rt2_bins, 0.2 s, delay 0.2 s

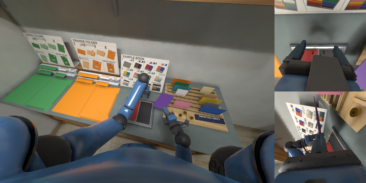R 394 -175 127, 92 24 -31, -27 -20 -94, 1. L 550 -18 63, 8 -1 -100, -36 -93 -2, 94. Base. Camera 103 4 731, 58 3 -81, 6 -100 0

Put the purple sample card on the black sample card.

0 98 150 123 142 136 149 254 128 128 128 128 128 128 0 128 128 128
